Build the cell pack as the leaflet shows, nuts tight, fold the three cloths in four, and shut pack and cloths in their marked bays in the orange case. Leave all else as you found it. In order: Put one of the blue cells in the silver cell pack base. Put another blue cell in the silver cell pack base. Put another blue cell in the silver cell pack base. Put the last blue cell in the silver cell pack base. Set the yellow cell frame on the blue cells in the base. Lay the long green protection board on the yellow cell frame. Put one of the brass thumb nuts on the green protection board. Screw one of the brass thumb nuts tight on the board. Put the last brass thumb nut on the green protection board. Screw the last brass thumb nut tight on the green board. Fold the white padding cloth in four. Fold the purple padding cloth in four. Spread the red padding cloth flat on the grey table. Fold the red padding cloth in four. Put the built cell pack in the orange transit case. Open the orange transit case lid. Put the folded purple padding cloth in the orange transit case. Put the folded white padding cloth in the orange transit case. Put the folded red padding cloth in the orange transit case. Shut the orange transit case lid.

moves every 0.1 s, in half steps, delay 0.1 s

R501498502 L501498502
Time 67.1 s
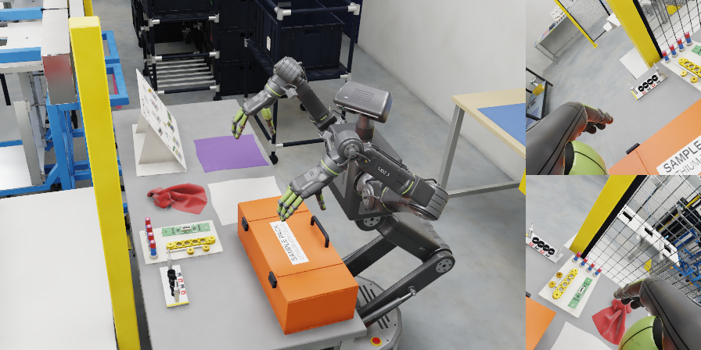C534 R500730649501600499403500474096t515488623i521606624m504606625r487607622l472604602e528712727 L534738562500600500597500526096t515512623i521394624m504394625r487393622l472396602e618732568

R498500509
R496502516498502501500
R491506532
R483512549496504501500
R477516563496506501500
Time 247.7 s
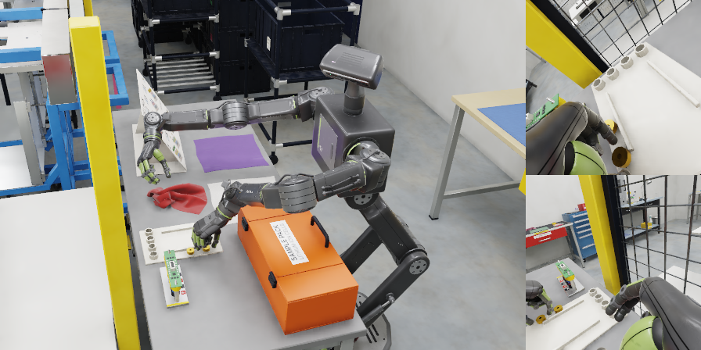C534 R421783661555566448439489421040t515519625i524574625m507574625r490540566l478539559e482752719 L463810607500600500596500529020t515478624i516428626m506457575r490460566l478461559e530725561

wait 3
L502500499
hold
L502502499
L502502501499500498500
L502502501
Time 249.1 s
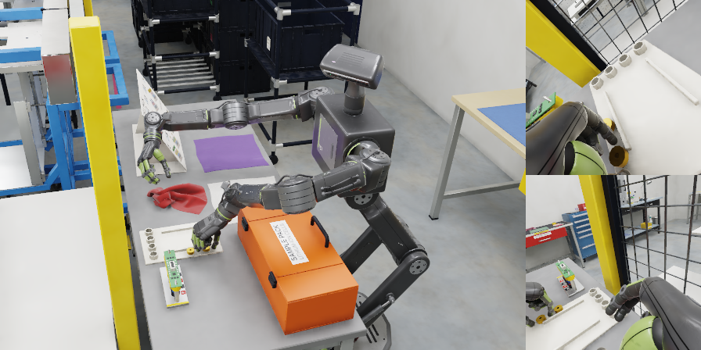C534 R421783661555566448439488422040t515519625i524574625m507574625r490540566l478539559e482752719 L463811607500600499596500528020t515478624i515429626m506457575r490460566l478461559e529726562

hold
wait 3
Lt500495500i500506500
L502498501
Lt500495500i501507500
Lt500496500i501507500
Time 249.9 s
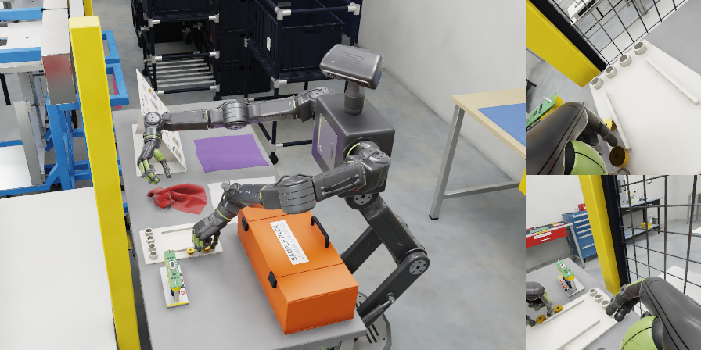C534 R421783661555566448439489422040t515519625i524574625m507574625r490540566l478539559e482752719 L462811607500600499596500529015t515474624i515432626m506457575r490460566l478461559e529726561

Lt500496500i501507500
Lt499500500i501508499
Lt500496499i501507498m500500499r500500499
Lt501491498i501510497m500500497r500500497l501500498
Lt501489497
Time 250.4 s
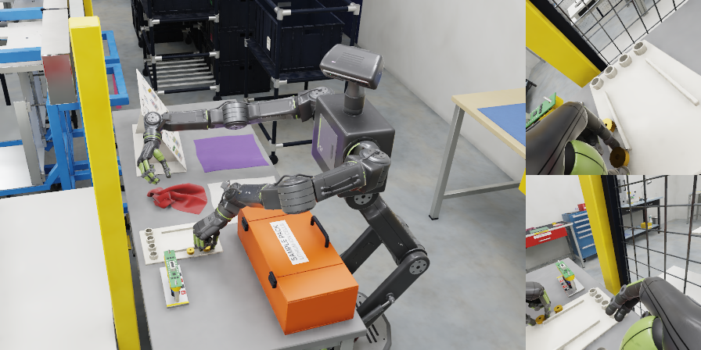C534 R421783661555566448439489422040t515519625i524574625m507574625r490540566l478539559e482752719 L462811607500600499596500529011t515474625i516438626m506457574r490460566l478461559e529726561

Lt501488497i501509497m500500497r500500497l501499497
Lm500500497r500500497
Lt501490498i501510497m500500497r500500497l501500498
Lm500500497r500500497l500500498
hold
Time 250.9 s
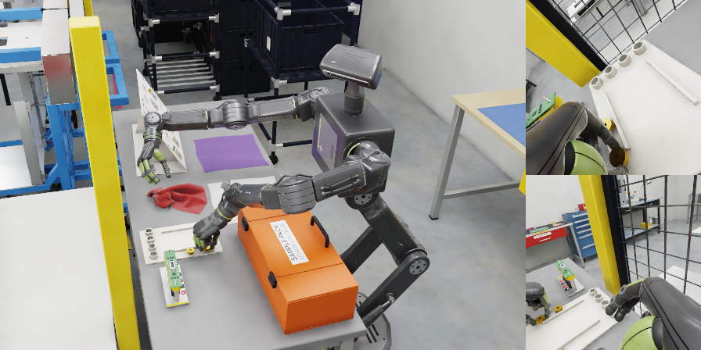C534 R421783661555566448439489422040t515519625i524574625m507574625r490540566l478539559e482752719 L463811607500600500596500528010t515472624i515437626m507456570r490460562l479460556e529726562

Lm500500497r500500497l500500498
hold
Lm500500497r500499498l500499498
L502496499
L502492499m500500497r499499499
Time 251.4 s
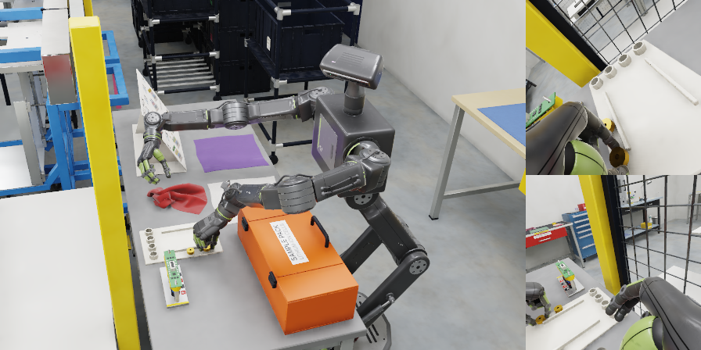C534 R421783661555566448439489422040t515519625i524574625m507574625r490540566l478539559e482752719 L463811607500600500596500528010t515472625i515438626m507456565r491459558l479460552e529726562

L502484499
L502472499501500502500m500499498r499499499l500499499
L500464500
L495460497
L491460492r500498499
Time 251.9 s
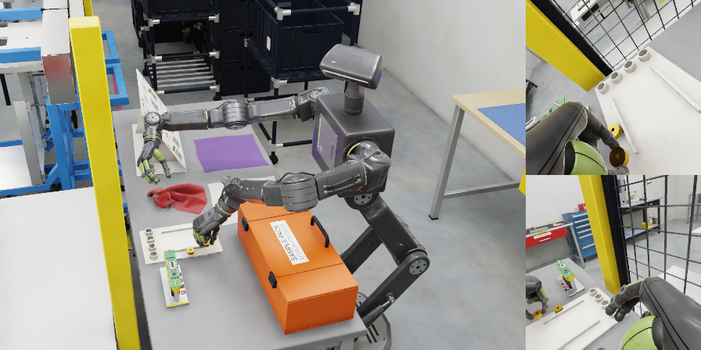C534 R421783661555566448439489421040t515519625i524574625m507574625r490540566l478539559e482752719 L462805607500600500596500528010t515472625i515438626m507455563r490458557l478458551e531724561

L487464485
L482466482
L480466483e503482503
L482464482e503480503
L482464482
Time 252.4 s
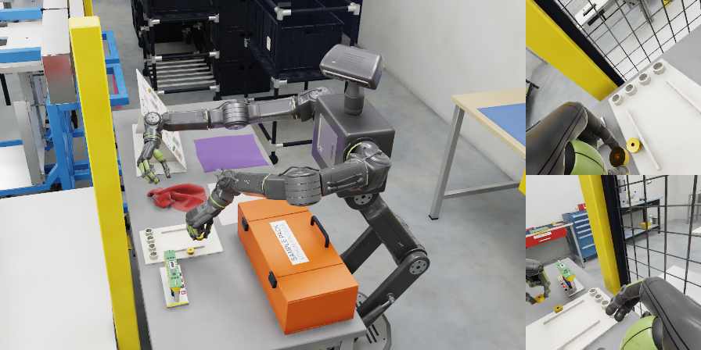C534 R421783661555566448439489421040t515519625i524574625m507574625r490540566l478539559e482752719 L457796603500600500596500528011t515472625i515438626m507455563r490457556l478458551e533719560

L482466482
L482470482
L480470481501498502500
L478476477
L475484474500500500500
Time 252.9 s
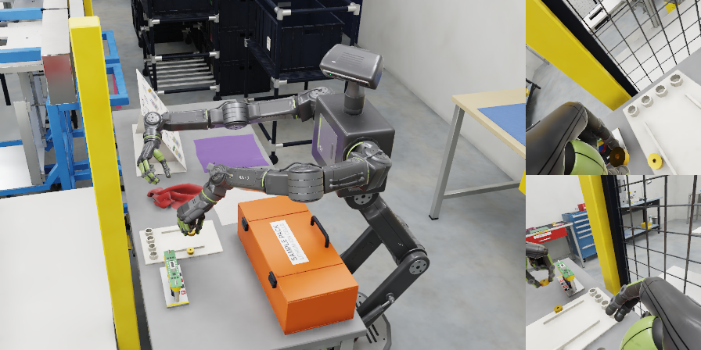C534 R421783661555566448439489422040t515519625i524574625m507574625r490540566l478539559e482751719 L452788597500600500596500529011t515472625i515438626m507455563r490457556l478458551e534715560

L473492473
L473496473
L473496473e490504509
L472496471
L472496471
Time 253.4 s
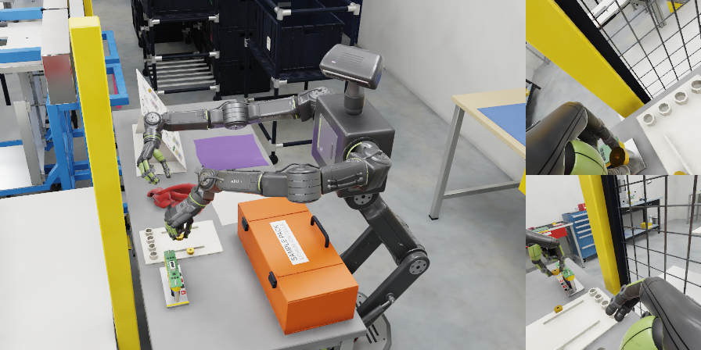C534 R421783661555566448439489421040t515519625i524574625m507574625r490540566l478539559e482752719 L444786590500600500596500529011t515472625i515438626m507455563r490457556l478458551e533717560

L475498472
L478500475
L482504482
L491506490
L498504494
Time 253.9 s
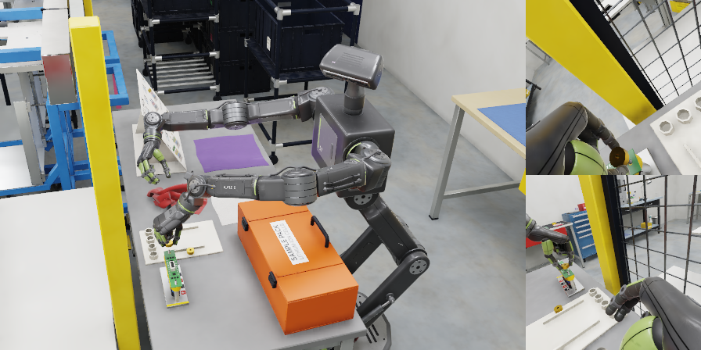C534 R421783661555566448439489422040t515519625i524574625m507574625r490540566l478539559e482752719 L437787583500600500596499529011t515472625i515438626m507455563r490457556l478458551e530720562

hold
hold
L502498501
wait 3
L502500501
L505504503
L505506503
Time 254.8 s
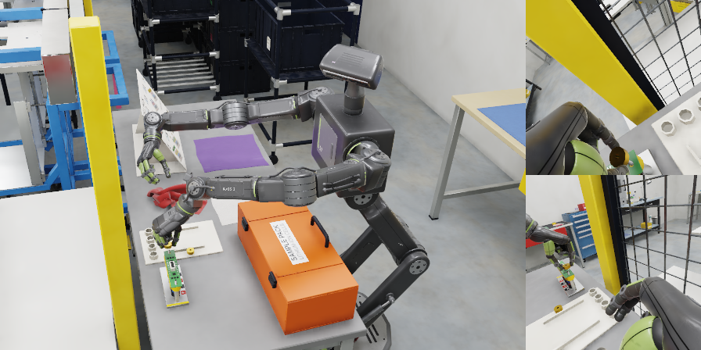C534 R421783661555566448439489422040t515519625i524574625m507574625r490540566l478539559e482752719 L436788583500600500596500529011t515472625i515438626m507455563r490457556l478458551e530721562

L504506501
L502506501
L502504501
hold
hold
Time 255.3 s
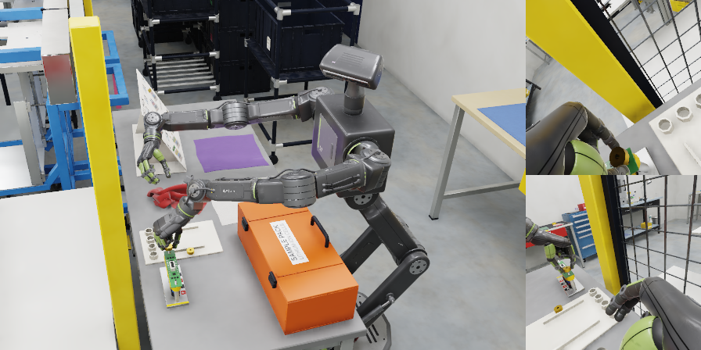C534 R421783661555566448439489422040t515519625i524574625m507574625r490540566l478539559e482752719 L437790583500600500596500529011t515472625i515438626m507455563r490457556l478458551e530722562

L502498501
hold
L502500501
L502502501
hold
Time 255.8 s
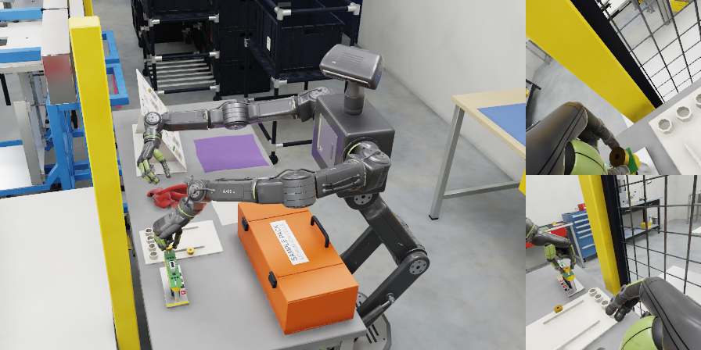C534 R421783661555566448439489421040t515519625i524574625m507574625r490540566l478539559e482752719 L437790583500600500596500529011t515472625i515438626m507455563r490457556l478458551e530722562

L502500499
L502502501
L502502501
L502502501t502489497i501509497
L502502501
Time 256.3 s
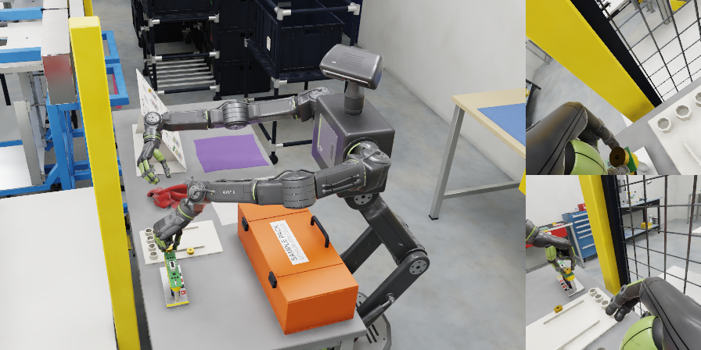C534 R421783661555566448439489422040t515519625i524574625m507574625r490540566l478539559e482752719 L437792583500600500596500529011t515472625i515438626m507455563r490457556l478458551e530723562

L502502501
L502502501
L502502501
L502502501
L502496501
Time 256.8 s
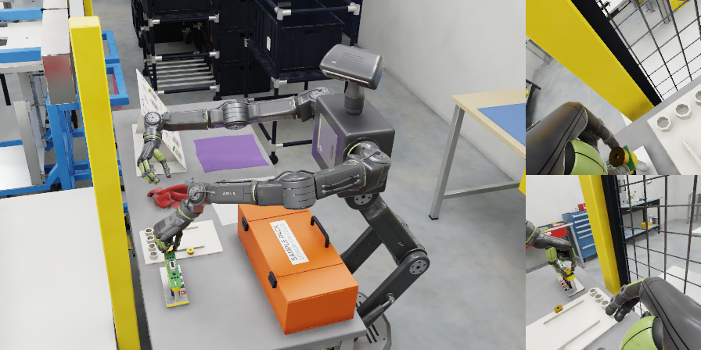C534 R421783661555566448439489422040t515519625i524574625m507574625r490540566l478539559e482752719 L437793583500600500596500529010t515472624i515437625m507455563r490457556l478458551e529723562

hold
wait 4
Lt501495499i501505499m500500501r500500501l500500501
Lt500504500i500496500m500500502r500501502
Lt500505500i500495500m500500503l500501502
Lr500501502l501501502
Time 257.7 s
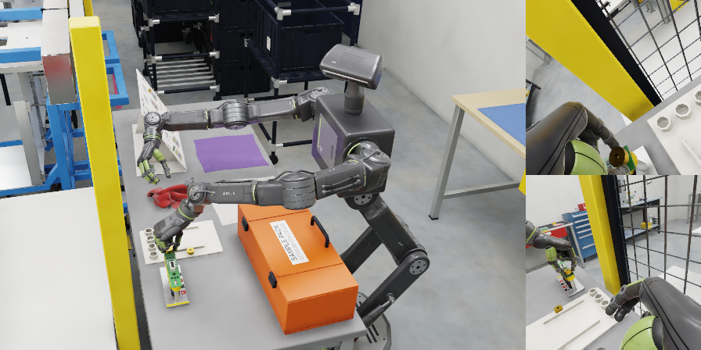C534 R421783661555566448439489421040t515519625i524574625m507574625r490540566l478539559e482752719 L437792583500600500596500529012t515473624i515436626m507455563r490457557l478458552e530723562

Lm500500502r500500502l501501502
Lm500500502r500500502
Lt500499500i500501500l500500501
Lt500495499i500505499m500500502r500500501l500500501
Lt501490499i501510499r500500501
Lt501487498i502513498
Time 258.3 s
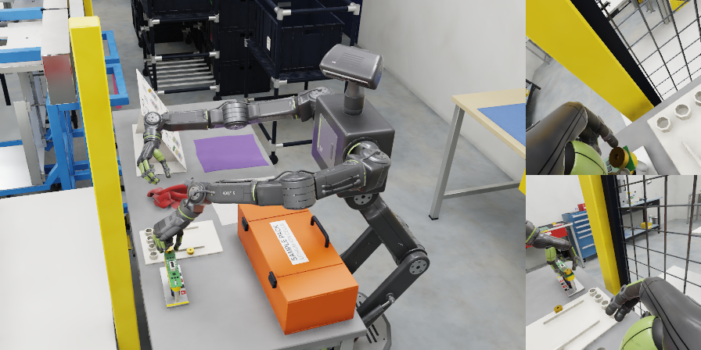C534 R421783661555566448439489422040t515519625i524574625m507574625r490540566l478539559e482752719 L437792583500600500596500529016t515475624i515433625m507455567r490458560l478459555e529723562

Lt498489498i502511498r500500501l501500501
Li502511497m500500501
Lt497489498i503511497
Lt497488498i504511497
Lt496487498i504512497
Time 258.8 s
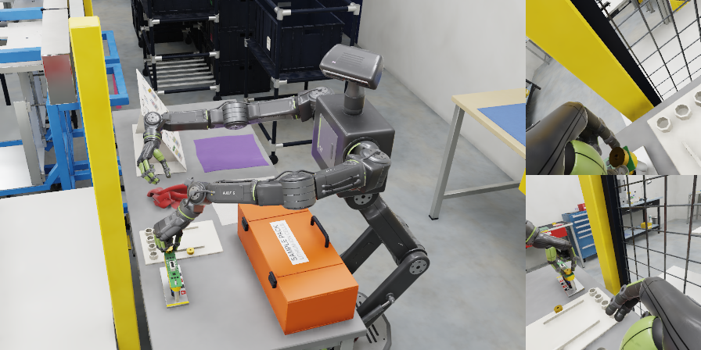C534 R421783661555566448439489422040t515519625i524574625m507574625r490540566l478539559e482752719 L437792583500600500596500529010t514472624i517438626m507455569r490458561l479459556e529723562

Lt497486498i504512497
L502500499t498486498i503513497
L502500499t499486498
Lt501486498i500512497
Lt497497499i503502499
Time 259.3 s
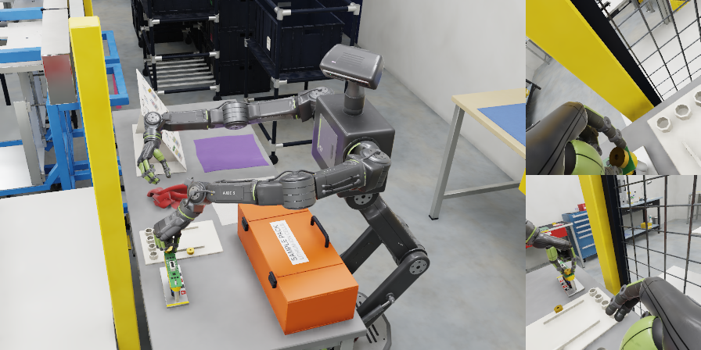C534 R421783661555566448439488422040t515519625i524574625m507574625r490540566l478539559e482752719 L437792583500600500596500529005t505468625i526441626m507455569r490458561l479459556e529723562

Lt496500499i504499499
Lt496502500i504497500
Lt500504500i500495500
Lt506507500i493493500r500500501
Lt513507500i488493500
